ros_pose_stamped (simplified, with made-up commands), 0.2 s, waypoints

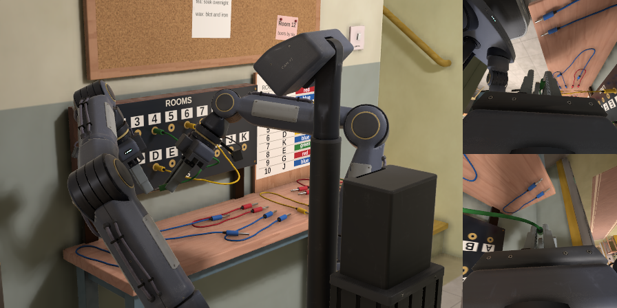R 431 -24 204, 28 55 -78, -90 44 -1, 12. L 445 38 213, -16 -43 -89, 94 -35 0, 25. Base. Camera -705 869 630, 70 -67 -24, -69 -72 0
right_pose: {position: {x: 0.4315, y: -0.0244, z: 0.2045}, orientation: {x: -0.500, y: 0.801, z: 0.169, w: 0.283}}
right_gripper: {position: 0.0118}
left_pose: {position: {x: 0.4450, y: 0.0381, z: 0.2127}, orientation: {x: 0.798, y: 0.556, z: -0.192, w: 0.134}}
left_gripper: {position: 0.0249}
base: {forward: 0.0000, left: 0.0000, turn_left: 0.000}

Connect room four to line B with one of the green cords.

right_pose: {position: {x: 0.4327, y: -0.0279, z: 0.2064}, orientation: {x: -0.440, y: 0.829, z: 0.153, w: 0.310}}
right_gripper: {position: 0.0000}
left_pose: {position: {x: 0.4382, y: 0.0594, z: 0.2137}, orientation: {x: 0.766, y: 0.603, z: -0.180, w: 0.134}}
base: {forward: 0.0002, left: 0.0000, turn_left: 0.000}
